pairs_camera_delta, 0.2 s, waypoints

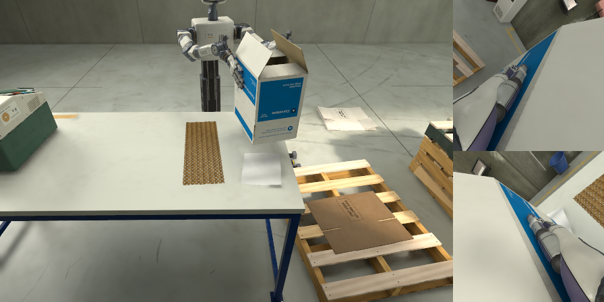R 127 -419 1485, 96 27 2, -24 88 -42, 30, tips 57 103 75, 27 143 98, 5 153 103, -17 144 98, -40 125 83. L 250 -440 1513, -76 55 -35, -64 -74 23, 29, tips 52 -105 74, 27 -145 94, 4 -154 101, -18 -145 97, -40 -123 85. Base. Camera 1892, 0 -80 -60

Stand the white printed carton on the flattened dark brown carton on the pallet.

R: position x=+9 y=-6 z=+4 rotation rx=+0.0 ry=-1.0 rz=-2.0 grip=-15 thumb thumb_x=-1 thumb_y=+0 thumb_z=+0 index index_x=+0 index_y=-3 index_z=+2 middle middle_x=+1 middle_y=-5 middle_z=+5 ring ring_x=+0 ring_y=-2 ring_z=+3 little little_x=+0 little_y=+0 little_z=+0 | L: position x=-11 y=+0 z=-1 rotation rx=-0.5 ry=+1.0 rz=+1.7 grip=-4 thumb thumb_x=-1 thumb_y=+0 thumb_z=+1 index index_x=+0 index_y=+2 index_z=+2 middle middle_x=+2 middle_y=+7 middle_z=+7 ring ring_x=+2 ring_y=+4 ring_z=+5 little little_x=+1 little_y=+2 little_z=+2 | base forward=+17 left=+64 turn_left=+1.2
